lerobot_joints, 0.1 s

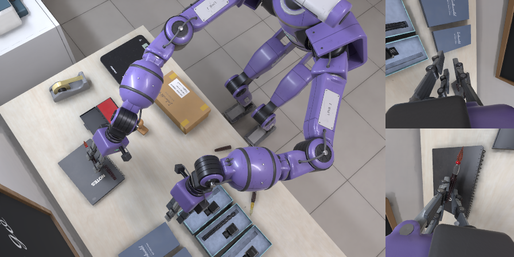R joints 122 28 -98 32 -96 51 -45, 929 -58 61, 55 -7 -83, -83 7 -56, 12. L joints 100 63 -46 74 63 -78 121, 834 271 166, 49 2 -87, 87 0 49, 18. Torso joints 304. Camera 947 404 1279, -28 -27 -92, -78 62 6
{"right_j1.pos": 121.7, "right_j2.pos": 28.4, "right_j3.pos": -97.9, "right_j4.pos": 32.1, "right_j5.pos": -95.9, "right_j6.pos": 51.2, "right_j7.pos": -45.1, "right_grip.pos": 10, "left_j1.pos": 100.3, "left_j2.pos": 63.3, "left_j3.pos": -45.9, "left_j4.pos": 74.0, "left_j5.pos": 63.0, "left_j6.pos": -78.3, "left_j7.pos": 120.9, "left_grip.pos": 14, "t1.pos": 303.8}

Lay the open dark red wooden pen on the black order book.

{"right_j1.pos": 121.7, "right_j2.pos": 28.3, "right_j3.pos": -98.0, "right_j4.pos": 32.0, "right_j5.pos": -96.0, "right_j6.pos": 51.0, "right_j7.pos": -45.1, "right_grip.pos": 6, "left_j1.pos": 100.4, "left_j2.pos": 63.2, "left_j3.pos": -46.0, "left_j4.pos": 73.9, "left_j5.pos": 62.9, "left_j6.pos": -78.4, "left_j7.pos": 120.9, "left_grip.pos": 14, "t1.pos": 303.8}
